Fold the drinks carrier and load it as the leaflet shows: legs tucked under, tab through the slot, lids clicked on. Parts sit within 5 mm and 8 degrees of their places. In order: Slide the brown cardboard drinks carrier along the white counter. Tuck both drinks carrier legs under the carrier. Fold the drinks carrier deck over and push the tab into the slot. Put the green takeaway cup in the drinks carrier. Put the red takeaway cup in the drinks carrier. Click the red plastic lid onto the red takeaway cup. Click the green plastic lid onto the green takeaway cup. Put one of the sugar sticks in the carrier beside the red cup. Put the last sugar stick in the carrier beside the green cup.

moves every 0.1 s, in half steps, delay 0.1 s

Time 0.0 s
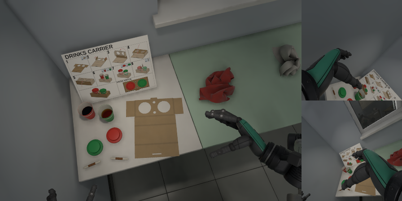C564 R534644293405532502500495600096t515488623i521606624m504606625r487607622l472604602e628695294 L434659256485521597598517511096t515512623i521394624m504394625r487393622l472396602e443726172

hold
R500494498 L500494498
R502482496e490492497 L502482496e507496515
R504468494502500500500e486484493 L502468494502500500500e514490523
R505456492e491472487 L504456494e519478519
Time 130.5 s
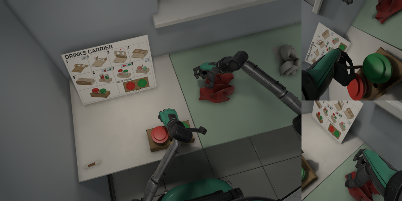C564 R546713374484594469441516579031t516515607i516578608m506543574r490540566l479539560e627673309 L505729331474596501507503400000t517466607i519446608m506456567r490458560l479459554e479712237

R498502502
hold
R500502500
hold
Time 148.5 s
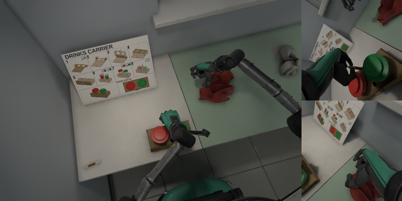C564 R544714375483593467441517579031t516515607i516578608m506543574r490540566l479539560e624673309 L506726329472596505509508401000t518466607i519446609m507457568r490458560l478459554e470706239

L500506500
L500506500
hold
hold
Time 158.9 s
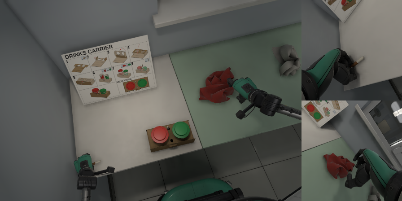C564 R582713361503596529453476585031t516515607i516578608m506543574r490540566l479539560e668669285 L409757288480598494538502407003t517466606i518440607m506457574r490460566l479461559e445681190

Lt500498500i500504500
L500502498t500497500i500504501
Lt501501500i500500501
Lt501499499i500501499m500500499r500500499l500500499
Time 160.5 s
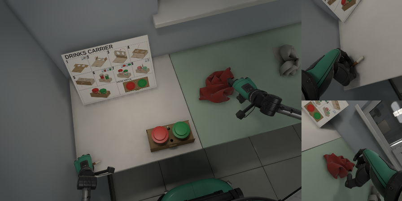C564 R582713361503596529453476585031t516515607i516578608m506543574r490540566l479539560e668669285 L409757288480598494538502407000t518465606i519444607m506457565r490459559l479460553e445681190

hold
L502502500
L508500501
L522498504
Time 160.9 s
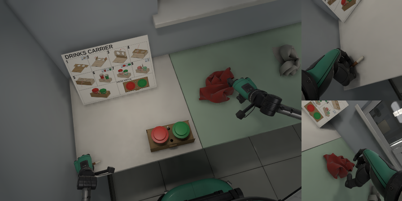C564 R582713361503596529453476585031t516515607i516578608m506543574r490540566l479539560e668669285 L409757288480598494538502407000t518465606i519444607m506456565r490458558l478459552e445681190

L536498506
L545498511
L551498512
L553498512
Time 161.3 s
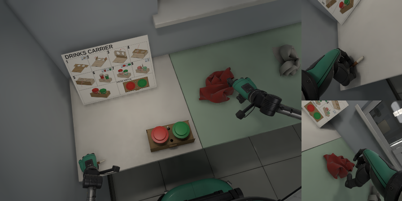C564 R582713361503596529453476585031t516515607i516578608m506543574r490540566l479539560e668669285 L416757289480598494538502407000t517465606i519444607m506456565r490458558l478459552e447683190

L551500512
L541500509500502500500t500498499i500502499m500500501l501501501
L530498506m500500502r500500501
L516500503r500500502l500501502
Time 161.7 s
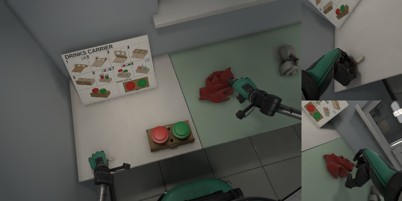C564 R582713361503596529453476585031t516515607i516578608m506543574r490540566l479539560e668669285 L425757291480598494538502407000t517465606i519444607m506456565r490458558l478459552e450687189

Lm500500502
L500500500
hold
Lt500499500
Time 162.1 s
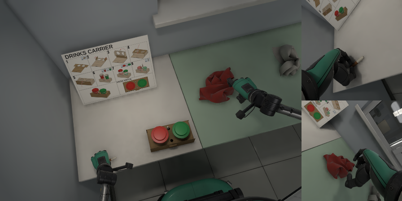C564 R582713361503596529453476585031t516515607i516578608m506543574r490540566l479539560e668669285 L428757292480598494537502407000t517465606i519444607m506456567r490458560l478460554e450688190

Li500501500
Lt500501500i500499500
Lt500501500i500498500
Lt500502500
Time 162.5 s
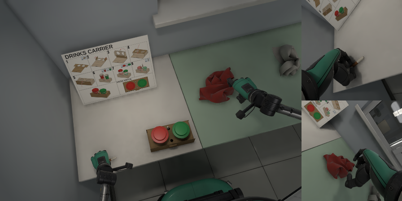C564 R582713361503596529453476585031t516515607i516578608m506543574r490540566l479539560e668669285 L428757292480598494537502407000t517465606i519444608m506456567r490458560l478460554e450688190

Lt500503500i499497500
Lt500506501i499493500m500500501r500500501l500500501
Lt500505500i499493500m500501503r500500502l501501502
Lt500503500m500501505l501502503
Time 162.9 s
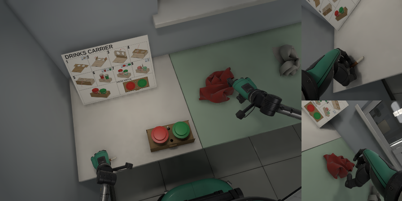C564 R582713361503596529453476585031t516515607i516578608m506543574r490540566l479539560e668669285 L428757292480598494537502407006t517469606i518439608m506456568r490458560l478460555e450688190

Lm500500505r500500502l501501503
Lr500500502
Lr500500502l500500502
L500498500m500500501r500500502
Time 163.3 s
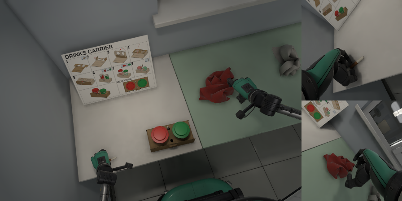C564 R582713361503596529453476585031t516515607i516578608m506543574r490540566l479539560e668669285 L428757292480598494537502407011t517472606i517434608m506456573r490458563l479461558e450688190

L500492500
L498486498500500496500r500501501
L490482495505500484500
L482480493510500473500r500501501
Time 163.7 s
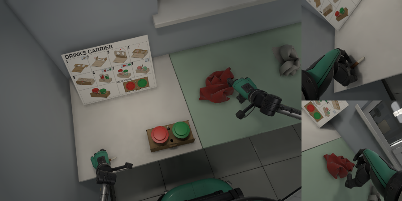C564 R582713361503596529453476585031t516515607i516578608m506543574r490540566l479539560e668669285 L428756292481598494537501407011t517472606i517434608m506457574r490459565l478461559e449687189

L476484492515500461500
L474488492517500455500
L476492494515500461500
L482494497512500473500
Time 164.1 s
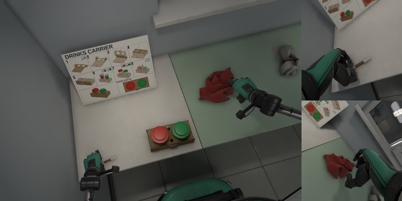C564 R582713361503596529453476585031t516515607i516578608m506543574r490540566l479539560e668669285 L425753290506600504537501407011t517472606i517434608m506457574r490460566l478461559e445678187

L492496499
L498498500
L500498500500500498500
hold
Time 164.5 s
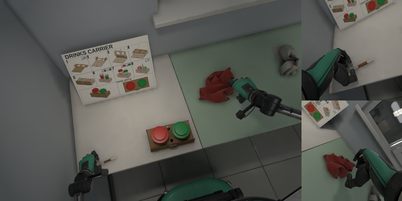C564 R582713361503596529453476585031t516515607i516578608m506543574r490540566l479539560e668669285 L423752290518598509537502407011t517472606i517434608m506457574r490460566l478461559e444675187

L500500500
hold
hold
hold
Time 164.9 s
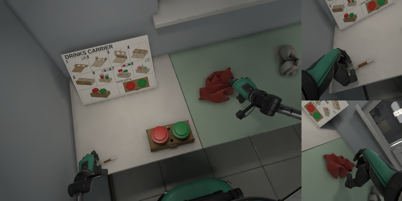C564 R582713361503596529453476585031t516515607i516578608m506543574r490540566l479539560e668669285 L423752290519598509537501407011t517472606i517434608m506457574r490460566l478461559e444675187

L502506502
L504512502
L504518502e497504508
L504522502e499506508
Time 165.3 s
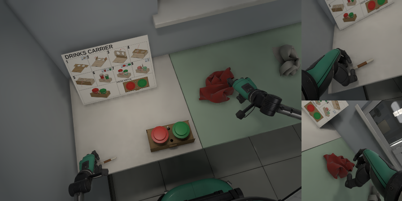C564 R582713361503596529453476585031t516515607i516578608m506543574r490540566l479539560e668669285 L423753291519598509537501407011t517472606i517434608m506457574r490460566l478461559e444676188

L502522502e502508506
L502514500e502506504
L500508500
hold
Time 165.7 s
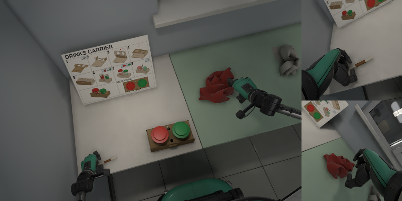C564 R582713361503596529453476585031t516515607i516578608m506543574r490540566l479539560e668669285 L424757291519598509537501407011t517472606i517434608m506457574r490460566l478461559e443677189

L500500500
hold
hold
L500504498
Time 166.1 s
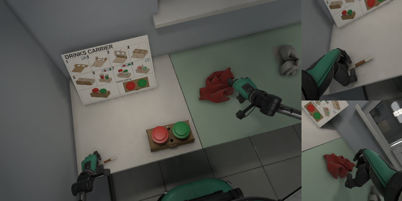C564 R582713361503596529453476585031t516515607i516578608m506543574r490540566l479539560e668669285 L424757291519598509537501407011t517472606i517434608m506457574r490460566l478461559e443677190

L500508498502500500500
L500506498
L500504498
L500502500
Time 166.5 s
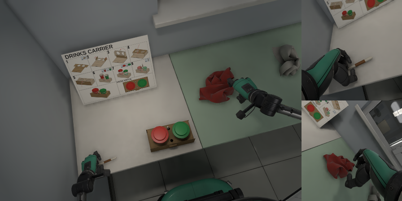C564 R582713360503596529453476585031t516515607i516578608m506543574r490540566l479539560e668669285 L424758291519598510537502407011t518471605i517434608m506457574r490460566l478461559e444677189

hold
hold
Lt500498501i500503500
L500502498t500496501i501505500
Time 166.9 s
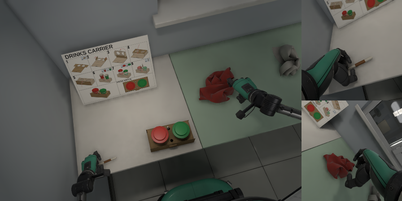C564 R582713361503596529453476585031t516515607i516578608m506543574r490540566l479539560e668669285 L424758291519598510537502407011t517471606i517434608m506457574r490460566l478461559e444677189

hold
Lt500497500i501505500
Lt500498500i500505500
Lt500498500i500505500
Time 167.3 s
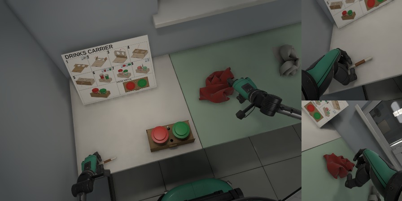C564 R582713360503596529453476585031t516515607i516578608m506543574r490540566l479539560e668669285 L424757291519598510537502407005t518468606i518440608m506457574r490460566l478461559e444677189

Lt500498500i501505500
Lt500497500i501505500
Lt500501500i500501499
Lt500498499i500502498m500500499r500500499l501499499
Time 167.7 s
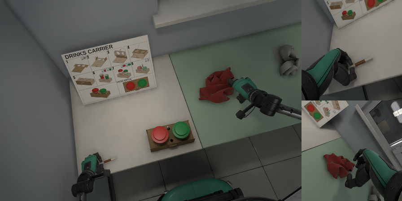C564 R582713361503596529453476585031t516515607i516578608m506543574r490540566l479539560e668669285 L424758291519598510537502407000t518466606i519445608m506457574r490460566l478461559e444677189

L500502498m500500497r500500497l501499497
Lt500496499i500503499
Lm500500497r500500497l501500497
Li501504499m500500497r500500497l500500498
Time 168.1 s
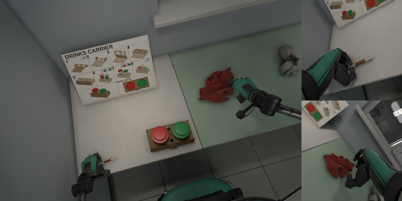C564 R582713361503596529453476585031t516515607i516578608m506543574r490540566l479539560e668669285 L424758291519598510537502407000t518465606i519445607m506456572r490460563l479461557e444677189

Lm500500497l500500498
R498500500 Lm500500497r500500497l500499498
R494500502498500500500 L500498500
R486500505494498502500 L500492500m500500497r500499498l500499498
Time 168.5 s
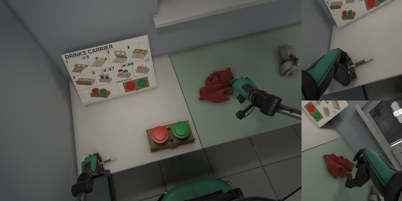C564 R582713361503596529453476585031t516515607i516578608m506543574r490540566l479539560e668669285 L424758291519598510537502407000t518465606i519446608m507456568r490460560l479460554e444677189

R475500512488496505500 L498486500
R465500518481496507500 L500480500t500496498i500504498m500499498r500499499l500499499
R456498521479496507500 L506476504500500504500
R452498521477496508500 L516476507497500508500
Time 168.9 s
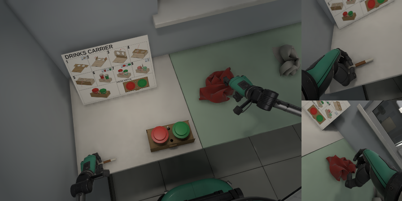C564 R577713362500598521451482585031t516515607i516578608m506543574r490540566l479539560e664671289 L424755291519598510537502407000t518465606i519446608m507456565r490459558l478459552e443676188

R452500521477494508500 L535472514493504520500t501496499r500499499
R452500521477494508500e453500537 L555470522490506531500t501497499i501503498m500500501r500499500l501500501
R452500523477494508500 L566468529489506539500m500500502r500500501l501501501
R452498523477494508500 L570466531489506543500
